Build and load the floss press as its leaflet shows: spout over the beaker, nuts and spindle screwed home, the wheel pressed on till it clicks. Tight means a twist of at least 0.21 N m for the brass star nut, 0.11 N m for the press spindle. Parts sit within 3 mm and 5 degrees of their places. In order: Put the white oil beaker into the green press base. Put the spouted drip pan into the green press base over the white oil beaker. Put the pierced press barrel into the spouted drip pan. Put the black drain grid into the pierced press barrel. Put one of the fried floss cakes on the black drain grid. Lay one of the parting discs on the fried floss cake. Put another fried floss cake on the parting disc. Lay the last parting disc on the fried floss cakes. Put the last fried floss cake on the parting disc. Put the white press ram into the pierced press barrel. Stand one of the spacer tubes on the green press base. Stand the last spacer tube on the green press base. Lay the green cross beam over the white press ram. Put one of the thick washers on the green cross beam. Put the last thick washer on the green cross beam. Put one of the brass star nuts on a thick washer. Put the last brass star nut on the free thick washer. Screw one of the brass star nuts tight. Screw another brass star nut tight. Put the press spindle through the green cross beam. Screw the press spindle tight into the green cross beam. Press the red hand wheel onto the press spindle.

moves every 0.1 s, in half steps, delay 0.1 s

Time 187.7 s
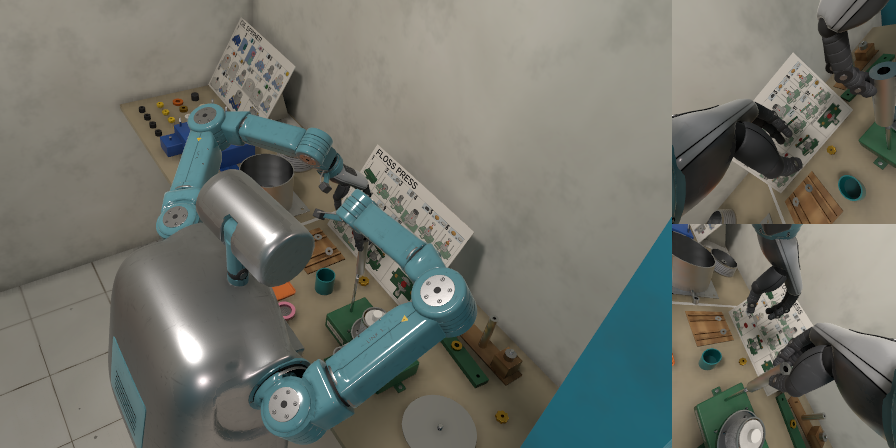C542 R543737496502600504546496589013t516533624i523560625m507561625e566682408 L536741530500600499407500463034t515478625i524429625m506429625e448705553

hold
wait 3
R500496500
R500494500
R497494499
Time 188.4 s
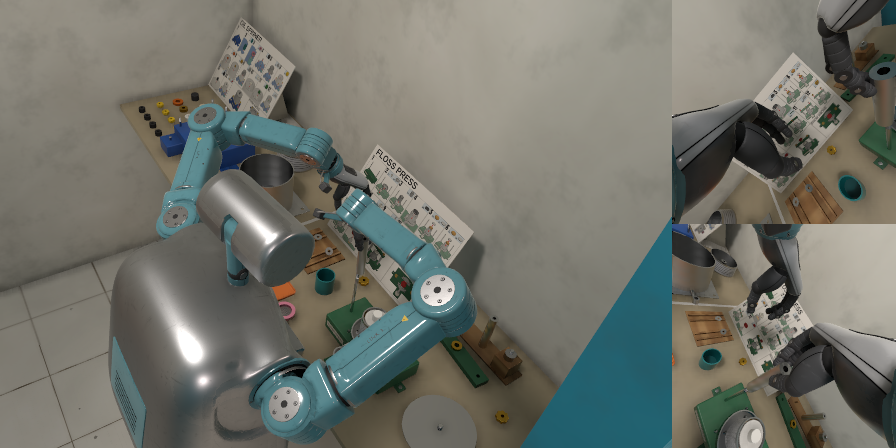C542 R543736496502600504546496589013t516533624i523560625m507561625e566682408 L536741530500600499407500463034t515478625i524429625m506429625e448705553

R497496497
R497498497
R497500499
R500502500
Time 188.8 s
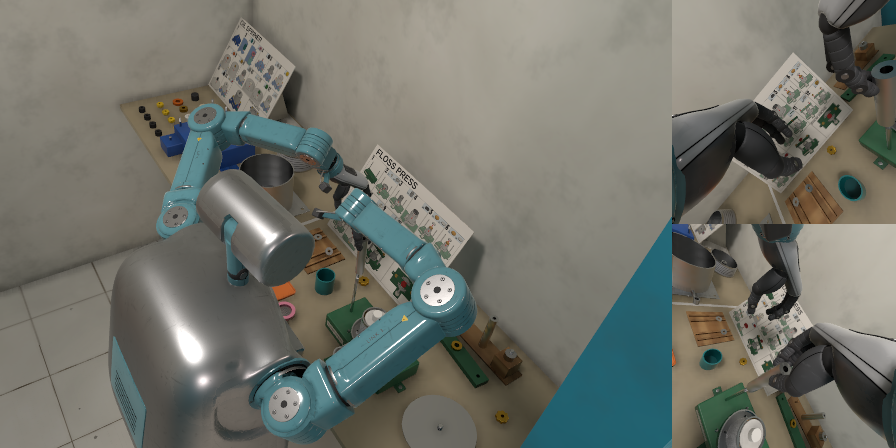C542 R542736496502600504546496589013t516533624i523560625m507561625e566682408 L536741530500600499407500463034t515478625i524429625m506429625e448705553

R500502500
R500502500
R500502500
R500504500
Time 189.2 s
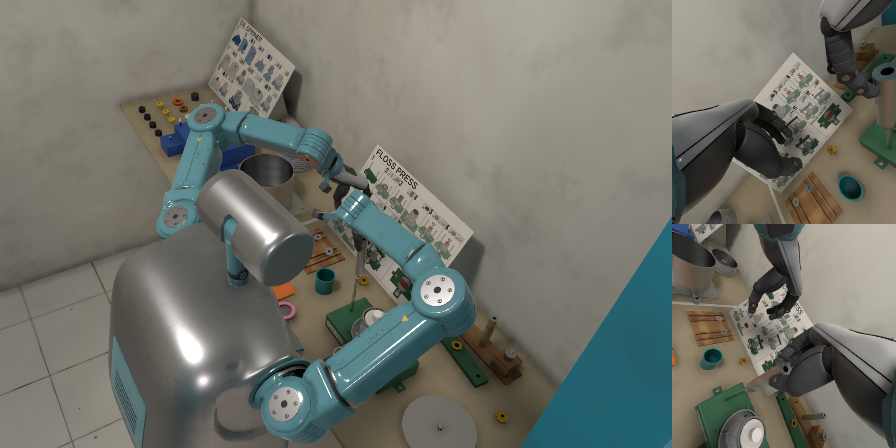C542 R542737496502600504546496589013t516533624i523560625m507561625e566682408 L536741530500600499407500463034t515478625i524429625m506429625e448705553

hold
R500498500
hold
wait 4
R500488500
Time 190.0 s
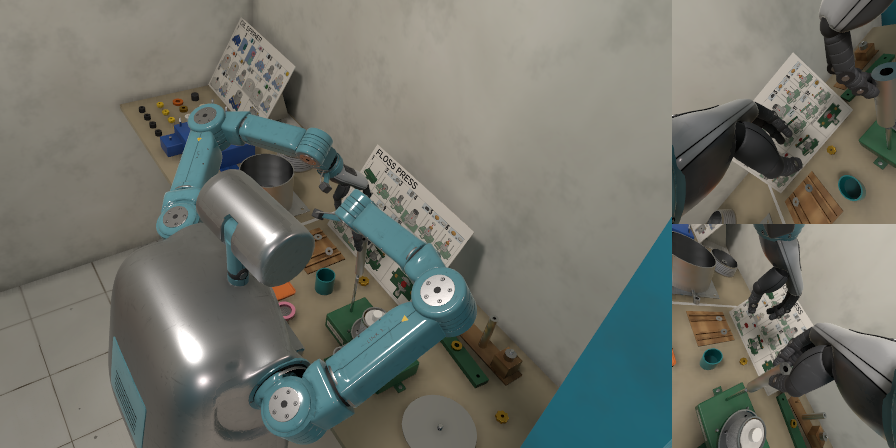C542 R542737496502600504546496589013t516533624i523560625m507561625e566682408 L536741530500600499407500463034t515478625i524429625m506429625e448705553

R500474500
R501454502
R503442501
R501448502497498499500
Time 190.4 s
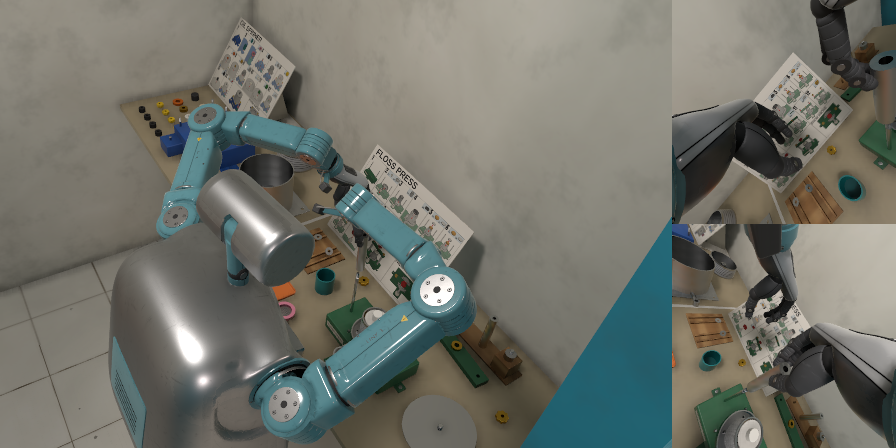C542 R542732496502600504546496589013t516533624i523560625m507561625e566680408 L536741530500600499407500463034t515478625i524429625m506429625e448705553

R500468500
R500484500500500500500
hold
hold
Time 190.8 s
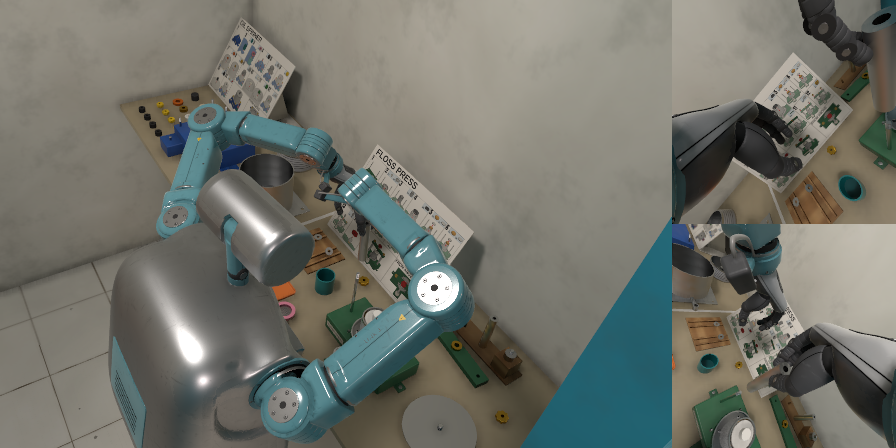C542 R542724496502600503546496589013t516533624i523560625m507561625e564678407 L536741530500600499407500463034t515478625i524429625m506429625e448705553

hold
hold
Rt500519493i499491496m499489495
hold
hold
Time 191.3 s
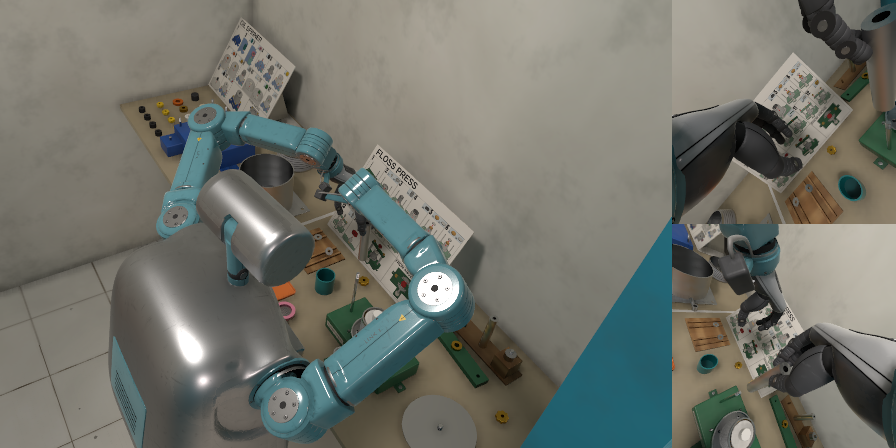C542 R543724496502600503546496589012t516533624i524559625m507561625e564678407 L536741530500600499407500463034t515478625i524429625m506429625e448705553

R498502501
R496504500
R496508500
R497508499
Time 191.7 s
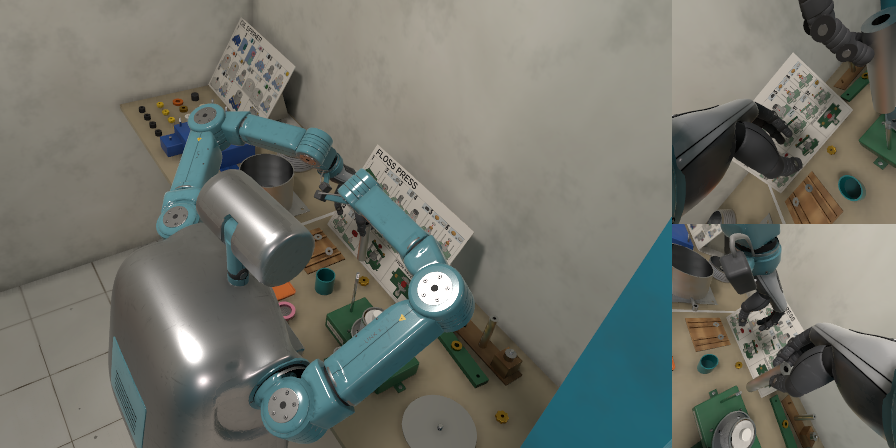C542 R542725496502600503546496589012t515533624i524559624m506561625e564678407 L536741530500600499407500463034t515478625i524429625m506429625e448705553

R499508498
R499508498
R499510498
R498510501
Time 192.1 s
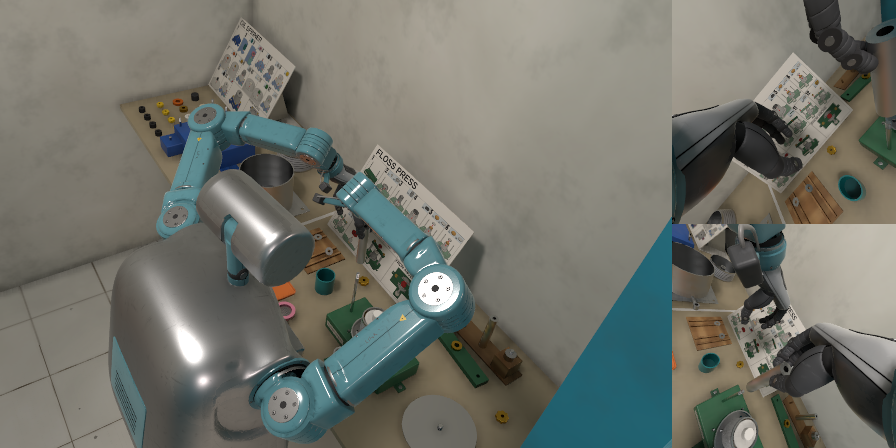C542 R542727496502600503546496589012t515533624i524559624m506561625e565679408 L536741530500600499407500463034t515478625i524429625m506429625e448705553

R498508501
R498508501e498498501
R499508498e498498501
R499510498t502519494i498492497
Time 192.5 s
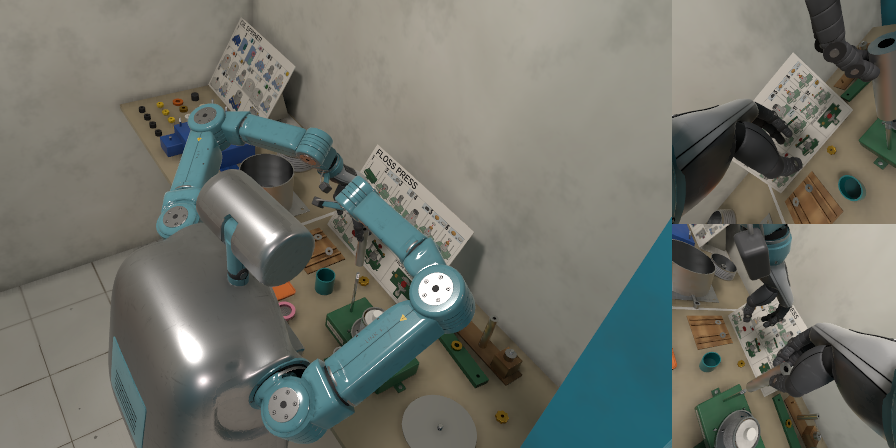C542 R542729496502600503546496589012t515533624i524559624m506561625e565679408 L536741530500600499407500463034t515478625i524429625m506429625e448705553

R500510500
R500510500
R500510500
R500510500
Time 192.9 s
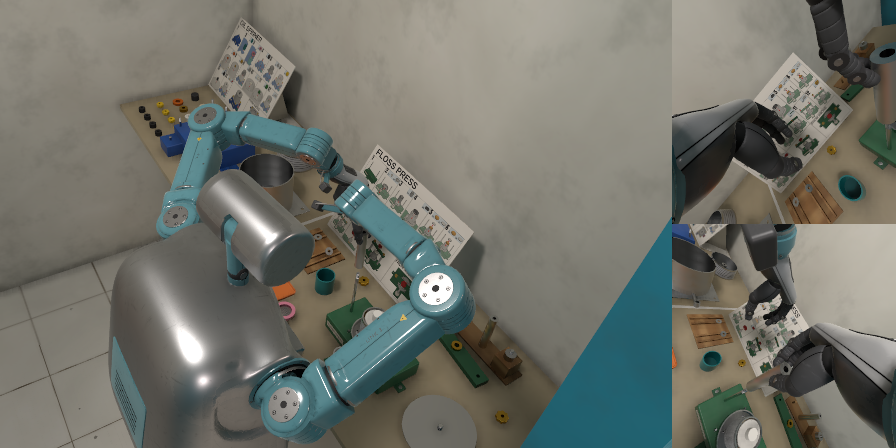C542 R542731496502600503546496589012t515533624i524559624m506561625e565680408 L536741530500600499407500463034t515478625i524429625m506429625e448705553

R500508500
R500508500
R500508500
R499510498
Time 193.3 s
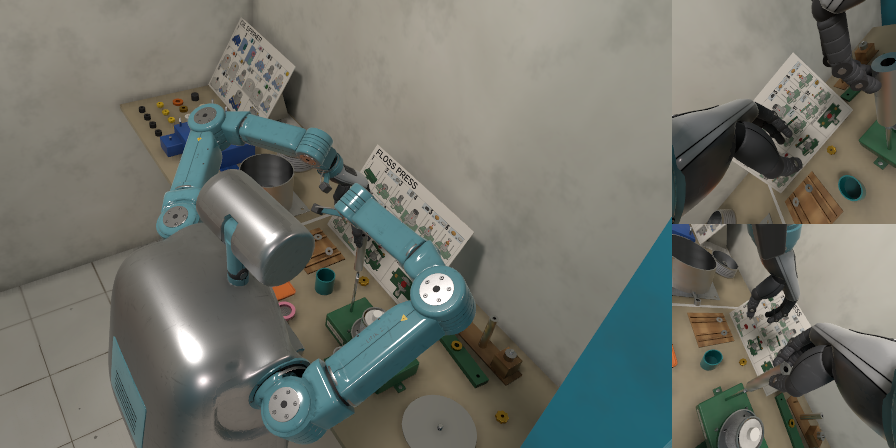C542 R542734496502600503546496589012t515533624i524559624m506561625e566681408 L536741530500600499407500463034t515478625i524429625m506429625e448705553

R499510498
R500508500
R500506500
R500504500
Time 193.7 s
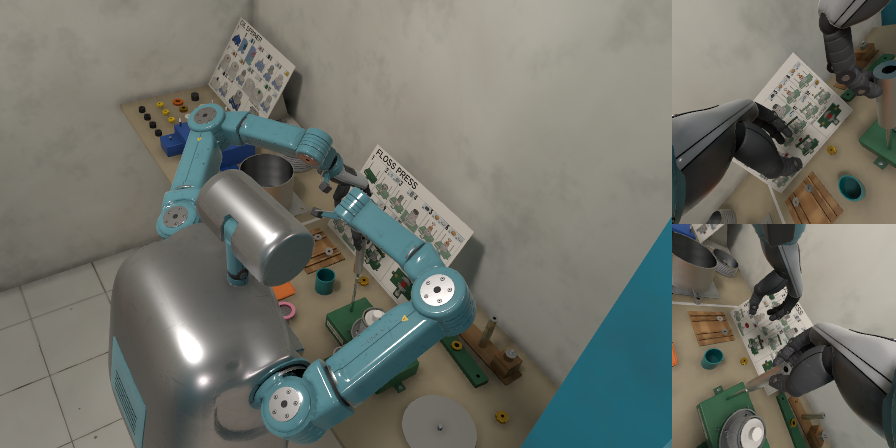C542 R542736496502600503546496589012t515533624i524559624m506561625e566682409 L536741530500600499407500463034t515478625i524429625m506429625e448705553

R500502500
R500502500
R500504500
hold
R500498500
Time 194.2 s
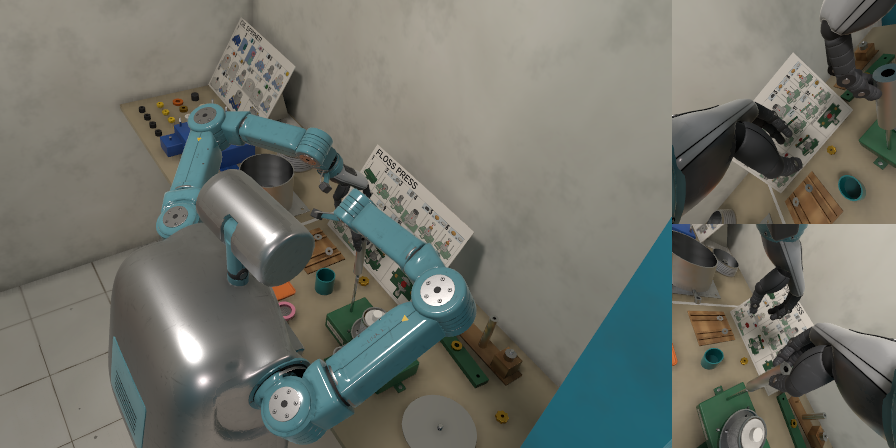C542 R542737496502600503546496589012t515533624i524559624m506561625e566682409 L536741530500600499407500463034t515478625i524429625m506429625e448705553

hold
hold
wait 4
R500496500
R500494500
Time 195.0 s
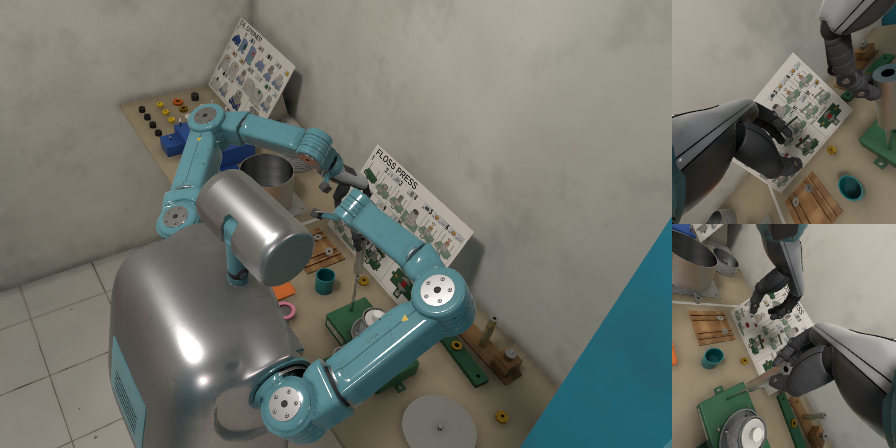C542 R542737496502600503546496589012t515533624i524559624m506561625e566682409 L536741530500600499407500463034t515478625i524429625m506429625e448705553

hold
R502496499
R503498501
R500500500
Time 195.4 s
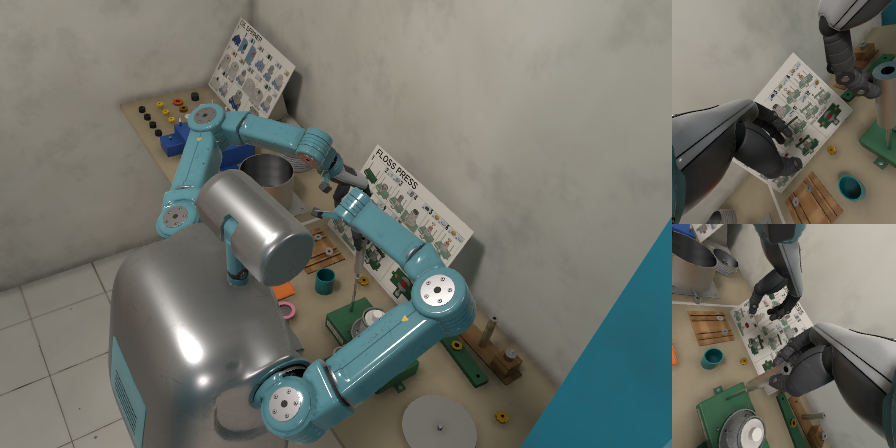C542 R542736496502600503546496589012t515533624i524559624m506561625e566682409 L536741530500600499407500463034t515478625i524429625m506429625e448705553

R498502501
R500504500
hold
R500502500
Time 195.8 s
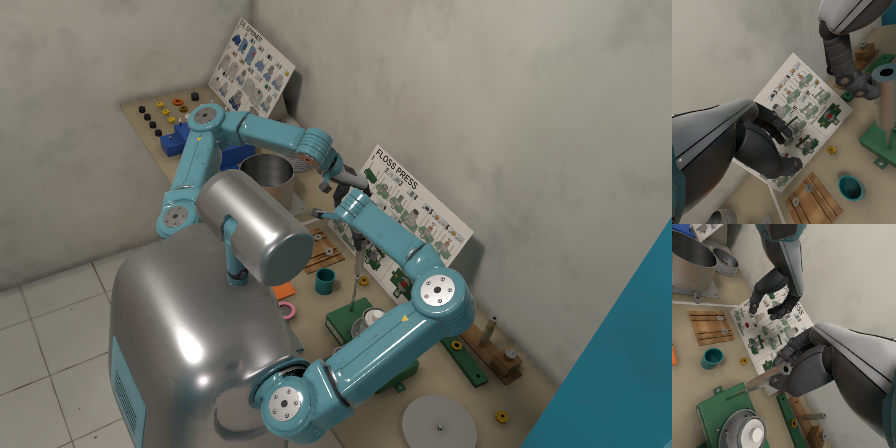C542 R542737496502600503546496589012t515533624i524559624m506561625e566683409 L536741530500600499407500463034t515478625i524429625m506429625e448705553

R499504498
hold
R500498500
hold
Rt503520493
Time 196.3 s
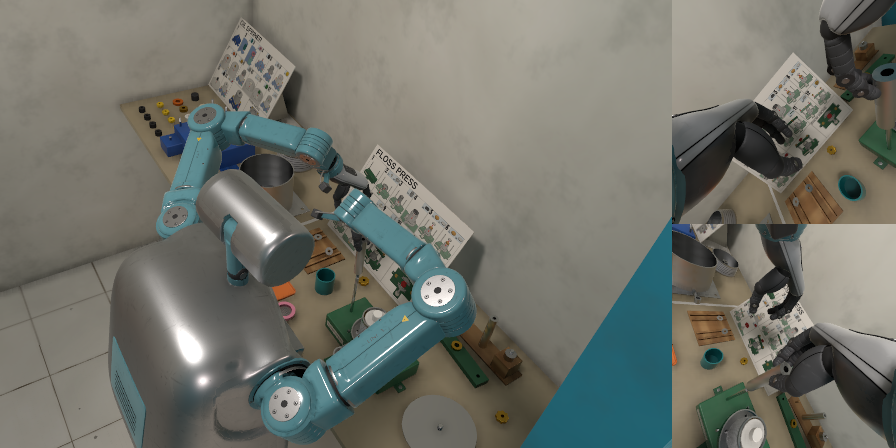C542 R542737496502600503546496589012t515533624i524559624m506561625e566683409 L536741530500600499407500463034t515478625i524429625m506429625e448705553

hold
hold
hold
hold
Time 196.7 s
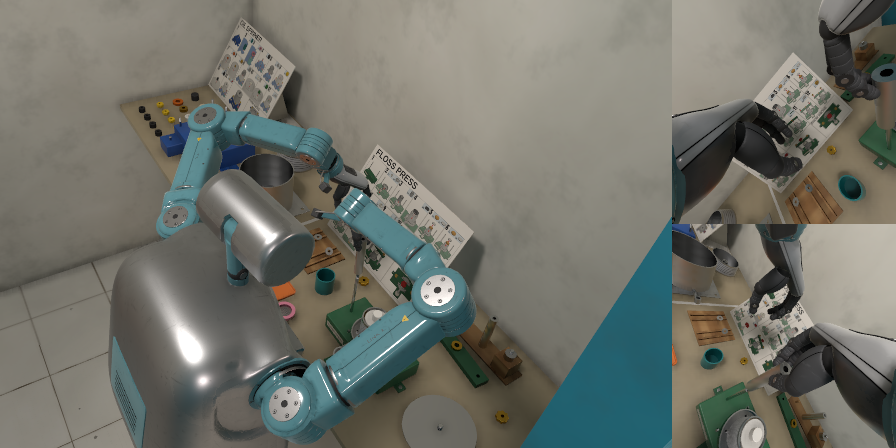C542 R542737496502600503546496589012t516533624i524559624m506561625e566683409 L536741530500600499407500463034t515478625i524429625m506429625e448705553

R500496500
R500494500
R497494499
R497496497
R497500497
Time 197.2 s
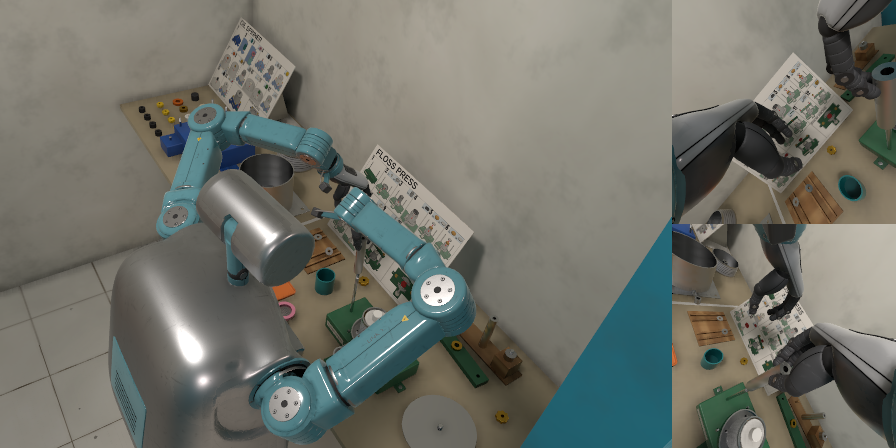C542 R542736496502600503546496589012t516533624i524559624m506561625e566682409 L536741530500600499407500463034t515478625i524429625m506429625e448705553

hold
R500502500
R500502500
R500502500
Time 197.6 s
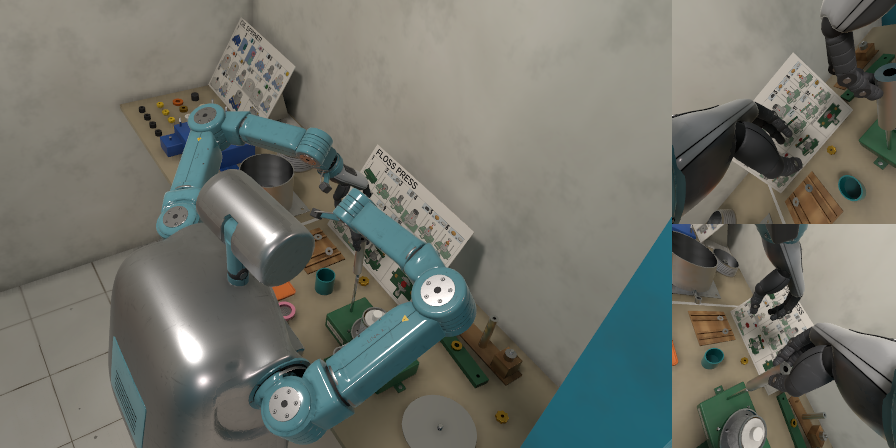C542 R541736496502600503546496589012t516533624i524559624m506561625e566682409 L536741530500600499407500463034t515478625i524429625m506429625e448705553

R500502500
R500504500t501520493
hold
R500498500
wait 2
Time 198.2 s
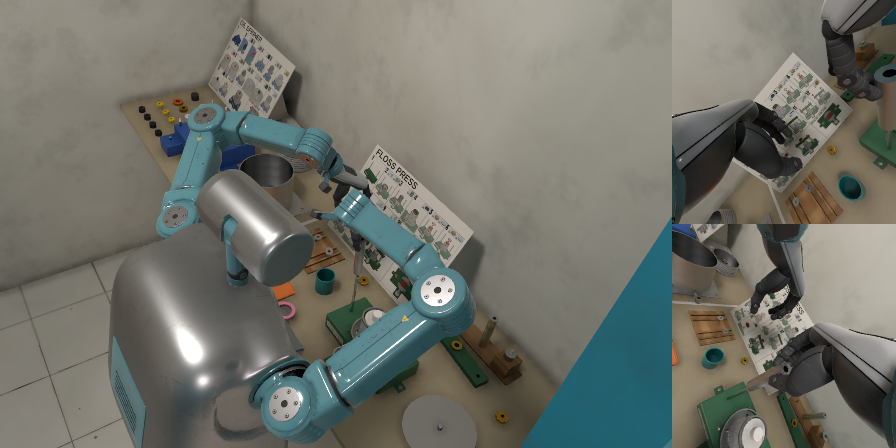C542 R541737496502600503546496589012t516533624i524559624m506561625e566683409 L536741530500600499407500463034t515478625i524429625m506429625e448705553

hold
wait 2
R500488500
R502474499501500502500
R504454498502500504500
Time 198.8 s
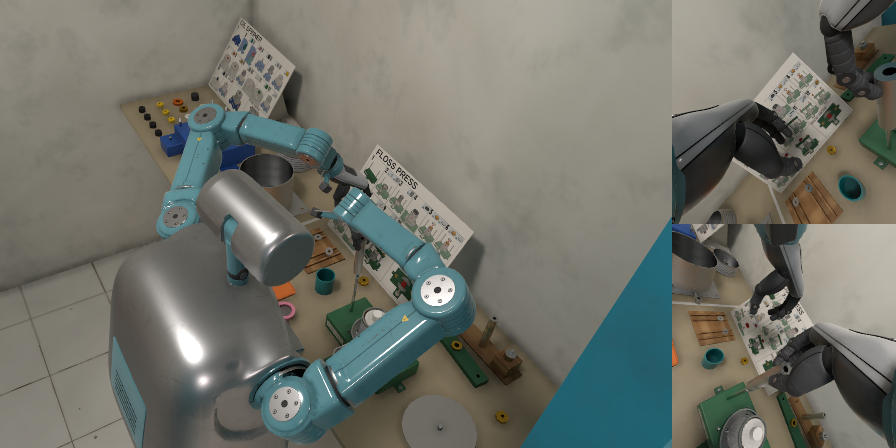C542 R541735496502600503546496589012t516533624i524559624m506561625e566682409 L536741530500600499407500463034t515478625i524429625m506429625e448705553

R505440498500500504500
R506448499
R504466500501500502500
hold
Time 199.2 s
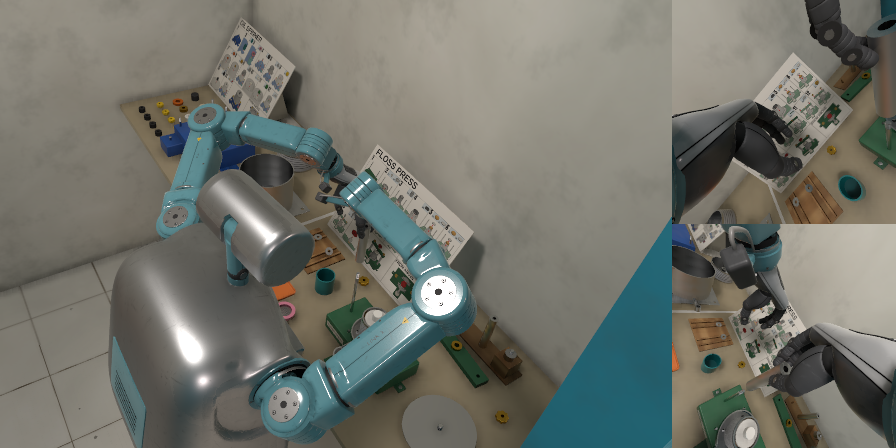C542 R542725496500600503546497589012t516533624i524559624m506561625e566680407 L536741530500600499407500463034t515478625i524429625m506429625e448705553

R500494500
hold
hold
hold
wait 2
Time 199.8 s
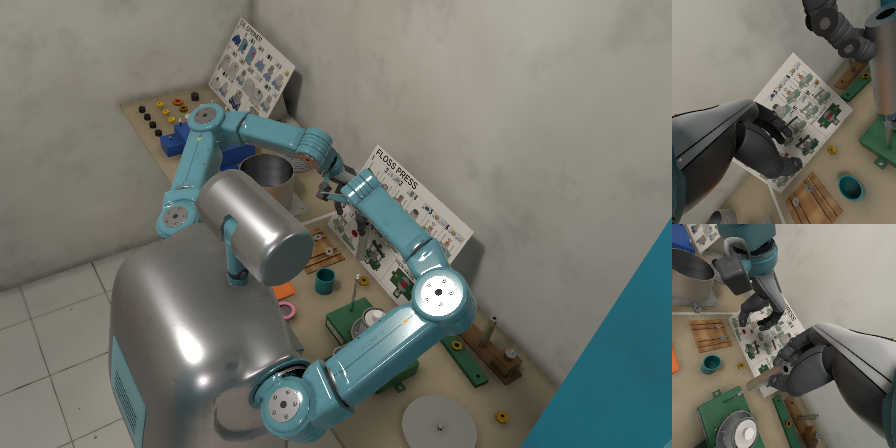C542 R542724496499600504546497589012t516533624i524559624m506561625e566680407 L536741530500600499407500463034t515478625i524429625m506429625e448705553

R502502499
R502504499
R504508500
R503508501t500520493i498492498
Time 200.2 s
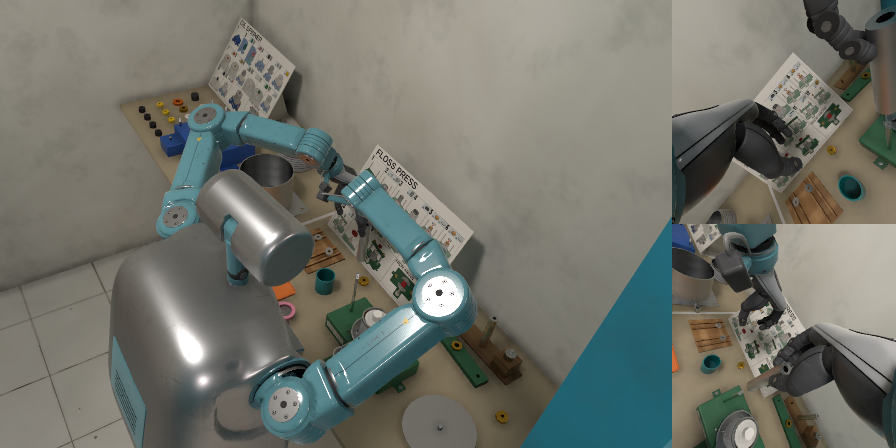C542 R543725496499600504546497589012t516533624i524559624m506561625e566680407 L536741530500600499407500463034t515478625i524429625m506429625e448705553

R502508499
R499508498
R502510499
R500510500
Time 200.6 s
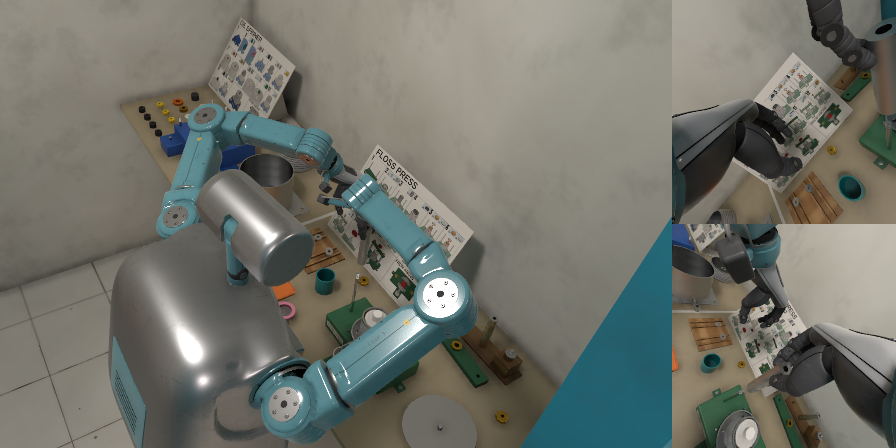C542 R543727495499600504546497589012t515533624i524559625m506561625e567681407 L536741530500600499407500463034t515478625i524429625m506429625e448705553

R500510500
R500508500
R500508500e499498498
R500510500e499498498
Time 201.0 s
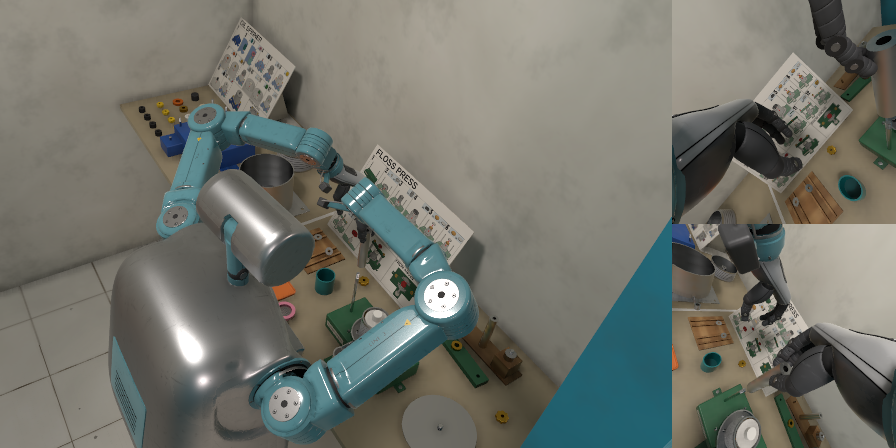C542 R543729496499600504546497589012t515533624i524559625m506561625e567682407 L536741530500600499407500463034t515478625i524429625m506429625e448705553

R500510500
R500508500
R500508500
R499510498
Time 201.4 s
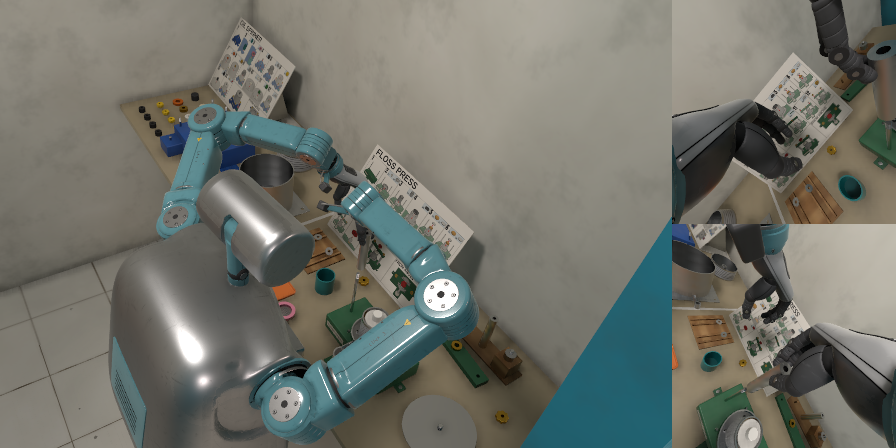C542 R543731496499600504546497589012t515533624i524559625m506561625e567682407 L536741530500600499407500463034t515478625i524429625m506429625e448705553

R499510498
R500510500
R500510500
R500508500
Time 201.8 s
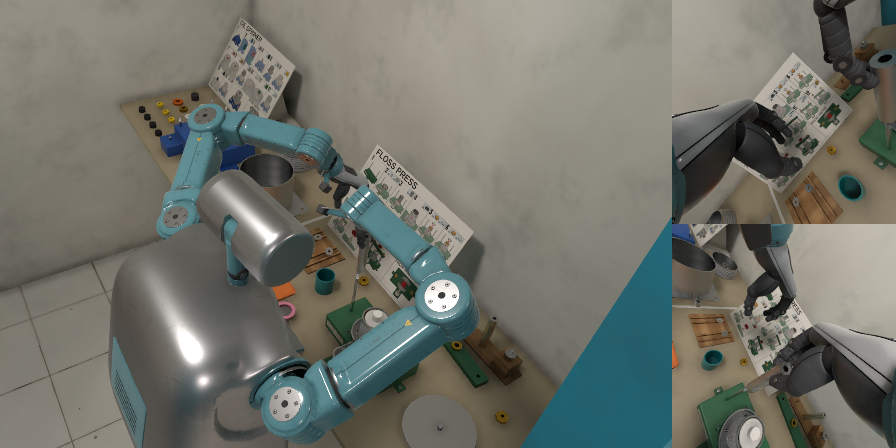C542 R543734495499600504546497589012t515533624i524559625m506561625e568683407 L536741530500600499407500463034t515478625i524429625m506429625e448705553

R500508500
R500508500
R500506500
R500504500
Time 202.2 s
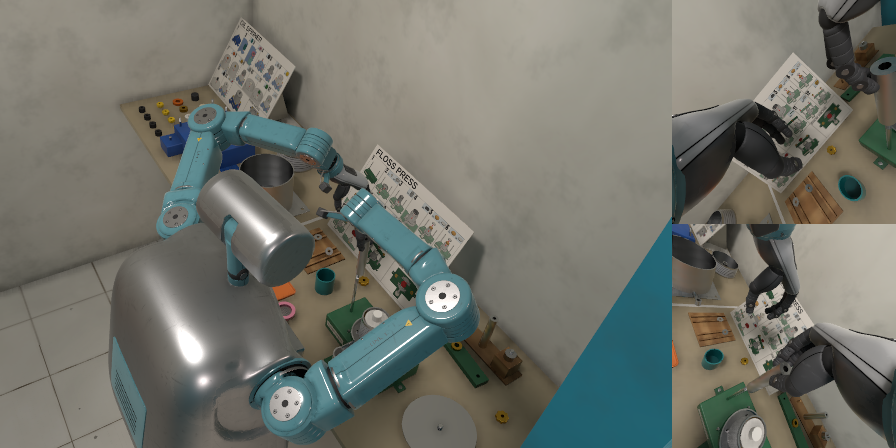C542 R543736495499600504546497589012t515533624i524559625m506561625e568684407 L536741530500600499407500463034t515478625i524429625m506429625e448705553

hold
R500502500
R500504500
hold
R500498500
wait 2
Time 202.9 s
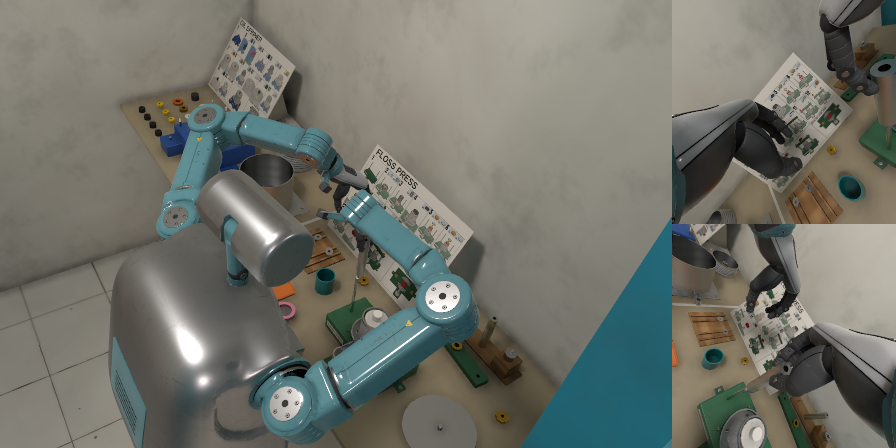C542 R543737496499600504546497589012t515533624i524559625m506561625e568684407 L536741530500600499407500463034t515478625i524429625m506429625e448705553

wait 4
R499496498
hold
R500494500
R501496502
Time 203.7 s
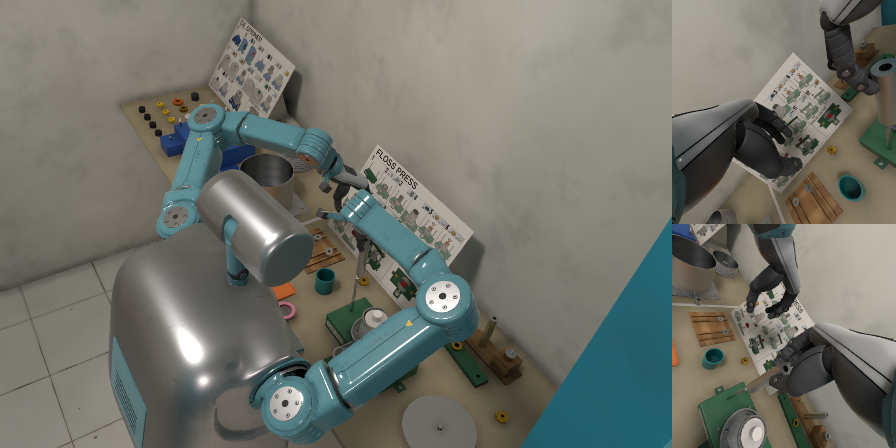C542 R543736495499600504546497589012t515533624i524559625m506561625e568684407 L536741530500600499407500463034t515478625i524429625m506429625e448705553

R501498502
R501502502t502519494i498491497
R500502500
R500502500
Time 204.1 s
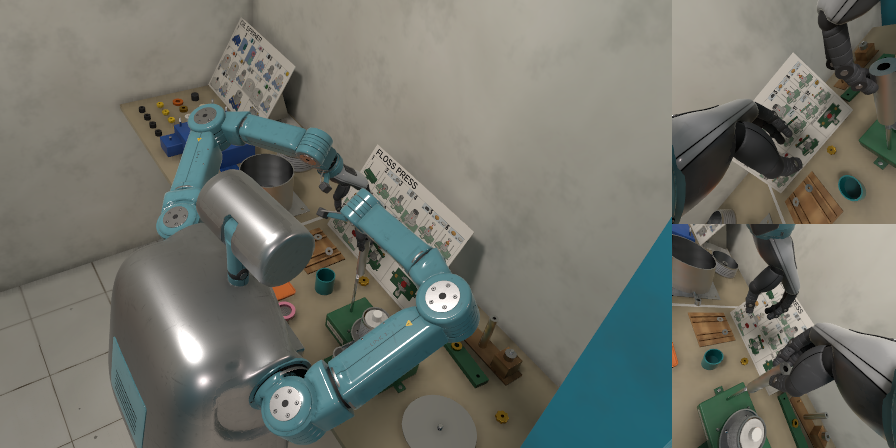C542 R543736496499600504546497589012t515533624i524559625m506561625e568684408 L536741530500600499407500463034t515478625i524429625m506429625e448705553

R500502500
R500502500
R500504500
R500506500
R500498500
hold
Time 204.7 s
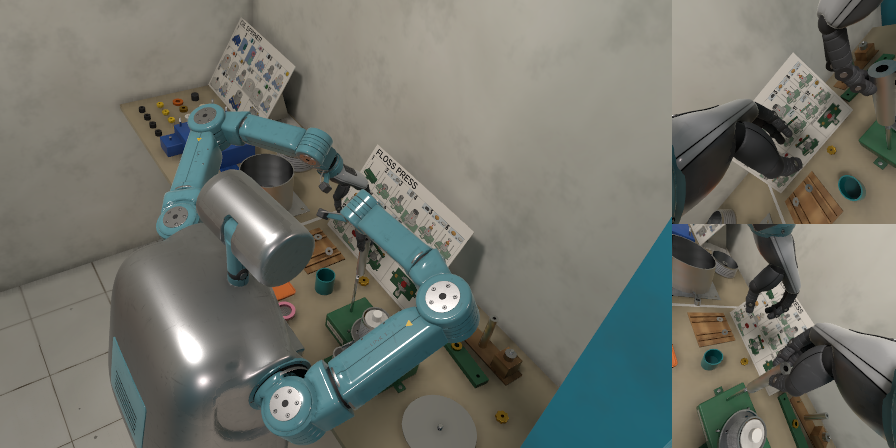C542 R544737496499600504546497589012t516533625i524559625m506561625e568685408 L536741530500600499407500463034t515478625i524429625m506429625e448705553

hold
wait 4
R499498498
R499494498
R499494498
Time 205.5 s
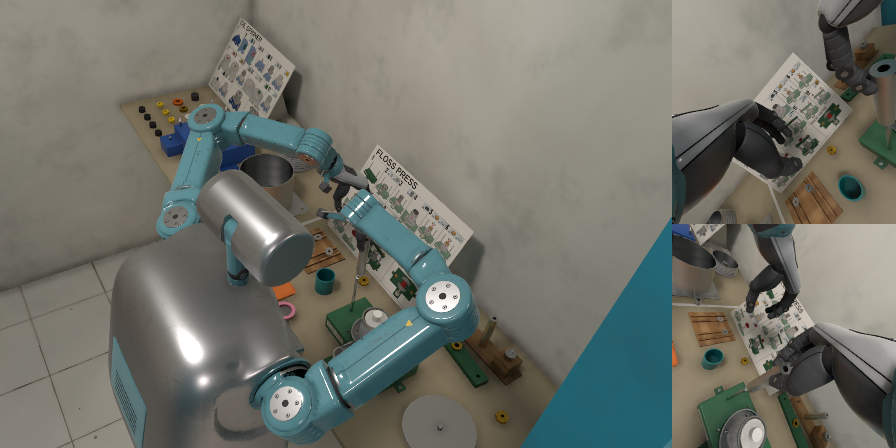C542 R543736496499600503546497589012t516533625i524559625m506561625e568685408 L536741530500600499407500463034t515478625i524429625m506429625e448705553

R497496499
R497500497
hold
R500502500
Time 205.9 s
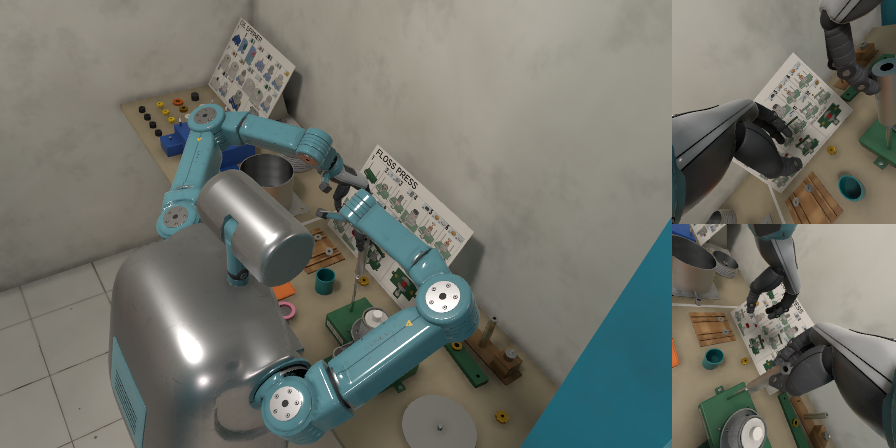C542 R543736495499600504546497589012t516533625i524559625m506561625e568684407 L536741530500600499407500463034t515478625i524429625m506429625e448705553

hold
R500502500
R500502500
R500504500
R500506500
R500498500
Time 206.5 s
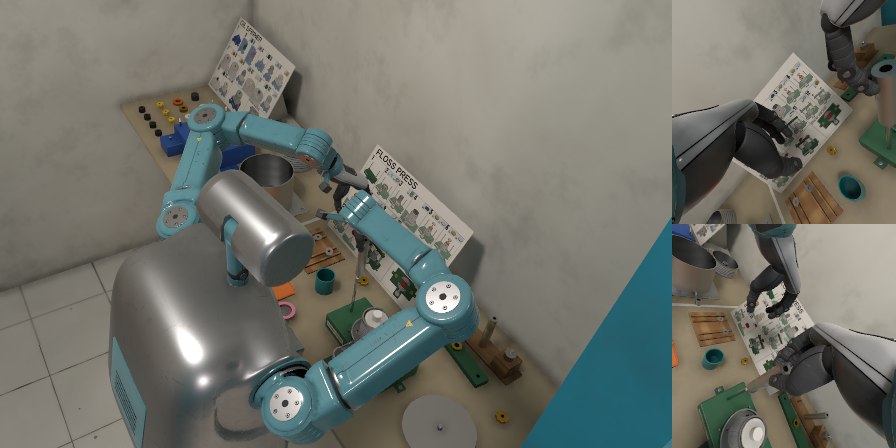C542 R543737495499600504546497589012t516533625i524559625m506561625e568685407 L536741530500600499407500463034t515478625i524429625m506429625e448705553

hold
hold
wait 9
R499496498
R499494498
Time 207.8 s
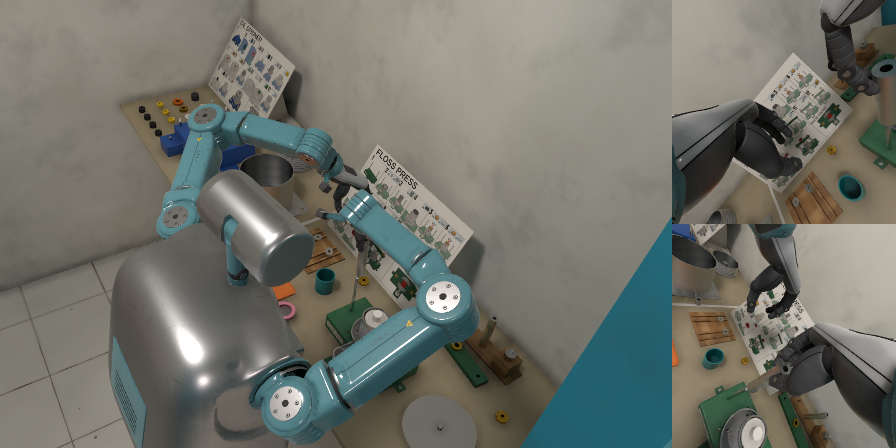C542 R543736495499600504546497589012t516533625i524559625m506561625e568685407 L536741530500600499407500463034t515478625i524429625m506429625e448705553

R498494501
R496494502
R495496502
R495498502
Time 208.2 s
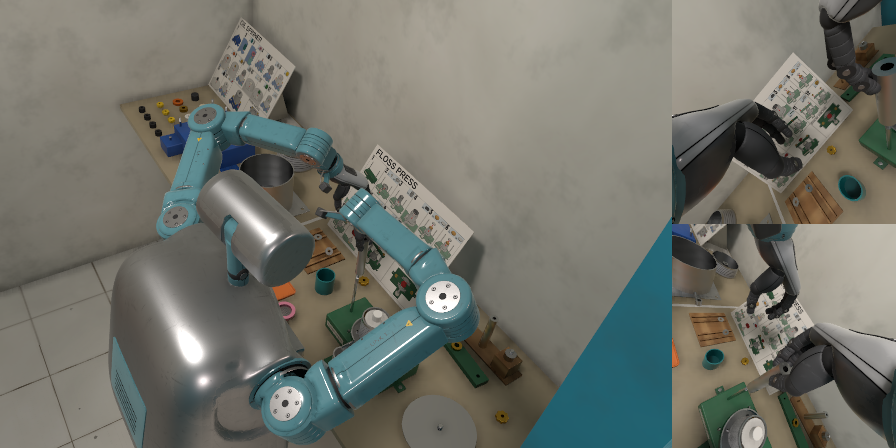C542 R543736495499600504546497589012t516533625i524559625m506561625e568684408 L536741530500600499407500463034t515478625i524429625m506429625e448705553

hold
hold
hold
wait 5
R500500500
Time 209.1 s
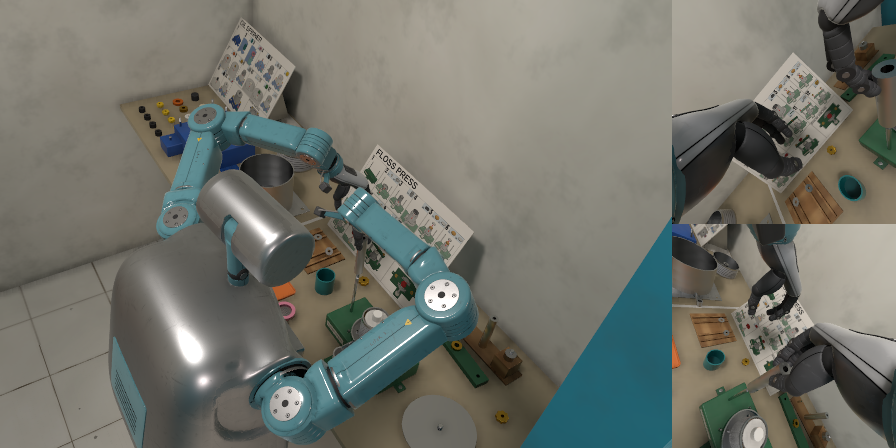C542 R542736496499600504546497589012t516533625i524559625m506561625e568684408 L536741530500600499407500463034t515478625i524429625m506429625e448705553

R500502500
R497502499
R497502499
R500502500
R500502500
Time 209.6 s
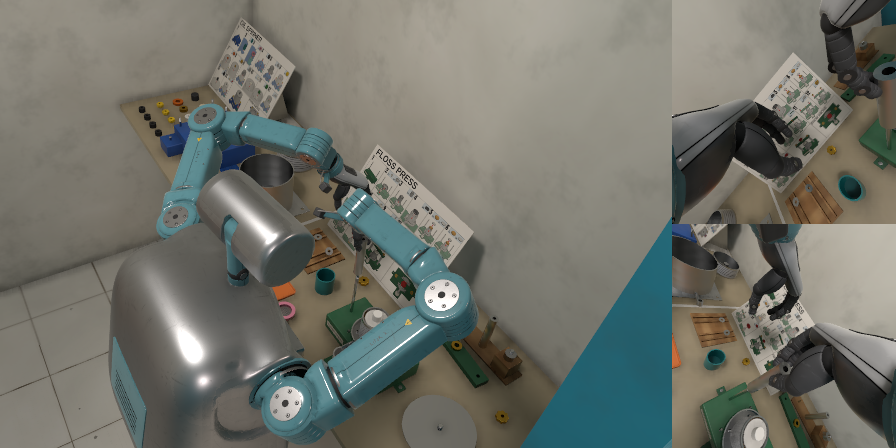C542 R542736496499600504546497589012t516533625i524559625m506561625e568684408 L536741530500600499407500463034t515478625i524429625m506429625e448705553

R500502500
R500502500t500519493i498490496m500490496
R500502500
R500502500
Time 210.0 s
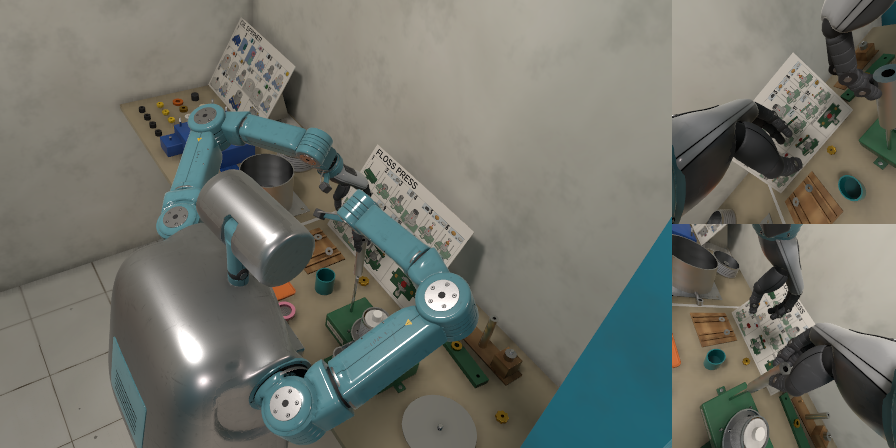C542 R542737496499600504546497589012t516533625i524559625m506561625e568685408 L536741530500600499407500463034t515478625i524429625m506429625e448705553

R499504498
R499506498
R500506500
Rt503520493m499489495
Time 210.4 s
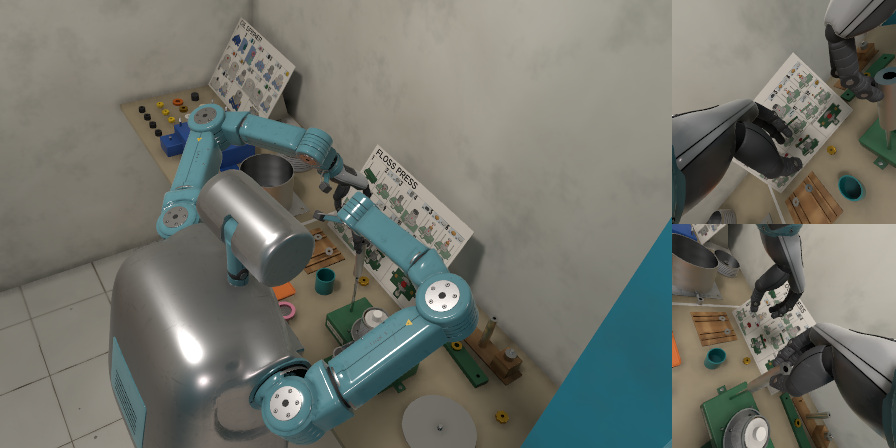C542 R542738495499600504546497589012t514533624i524559625m507561625e568685408 L536741530500600499407500463034t515478625i524429625m506429625e448705553

hold
hold
R500510500
R501526502498500501500
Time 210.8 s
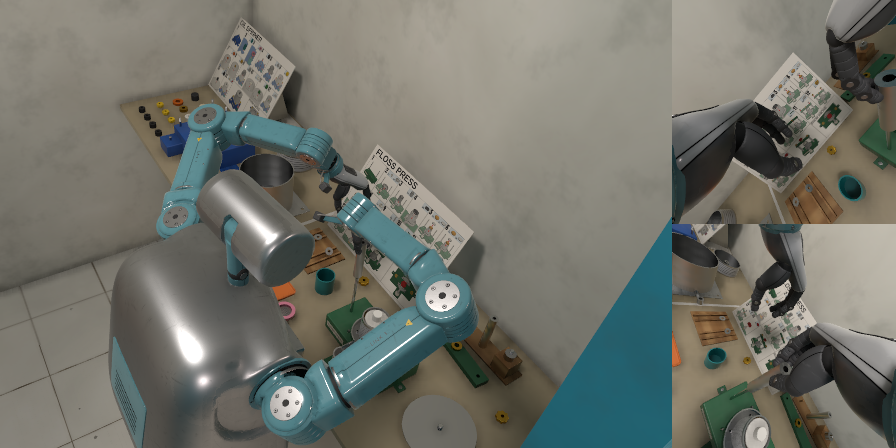C542 R542739496499600504546497589012t515533624i524559625m506561625e568686409 L536741530500600499407500463034t515478625i524429625m506429625e448705553

R501546502
R501562502496500502500
R499574503e506530517
R498580501e508534514
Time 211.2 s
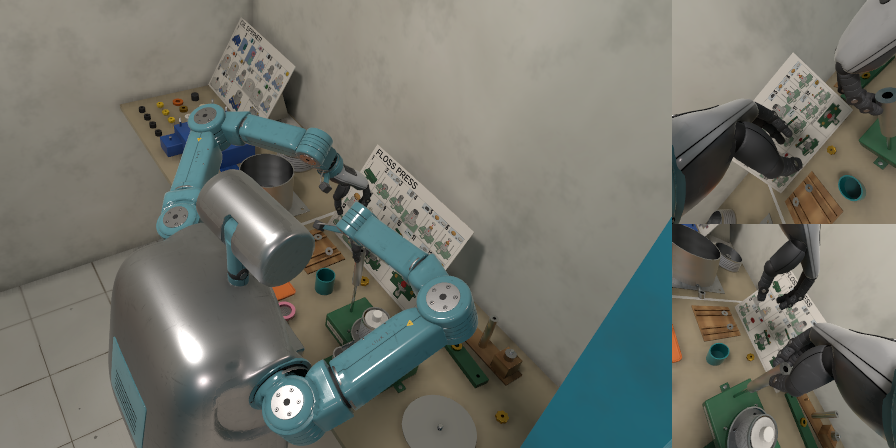C542 R542748496499600502546499589012t515533624i524559625m506561625e570690411 L536741530500600499407500463034t515478625i524429625m506429625e448705553

R499582498e508540514 Le501504502
R500582500e507544516
R498570501e505540515
R497556499e503532512
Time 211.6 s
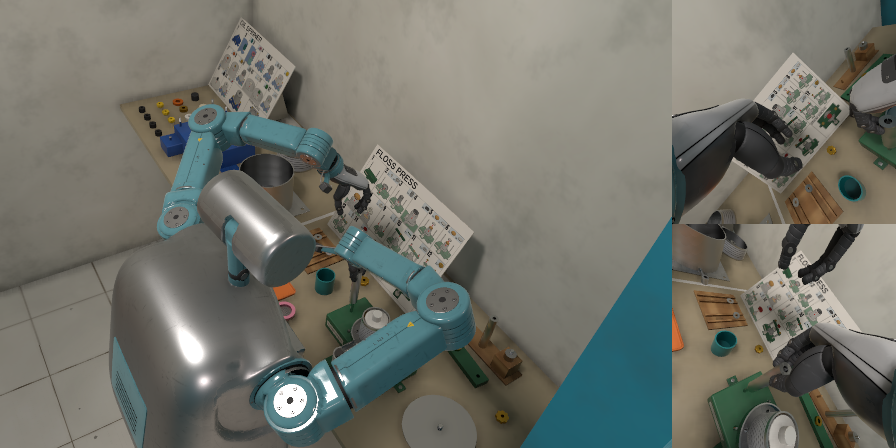C542 R542765496498600501546500589012t515533624i524559625m506561625e571698414 L536741530500600499407500463034t515478625i524429625m506429625e448706553

R497536499e500518509
R498520501
hold
hold
